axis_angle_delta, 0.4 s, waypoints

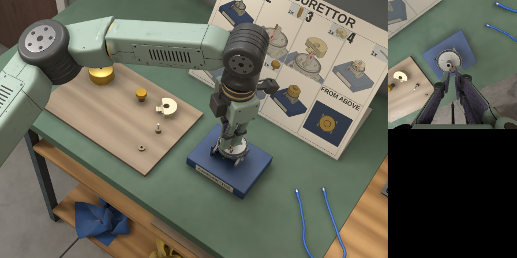R 601 -420 127, 0 1 -100, -76 -65 -1, 12. Base. Camera -55 -486 1014, 59 12 -80, 29 -96 6

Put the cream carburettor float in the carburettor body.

position: -1.9 0.7 3.9; rotation: 0.96 -0.11 -0.26 0.1; gripper: 4.0
base: 0.0 0.0 0.0
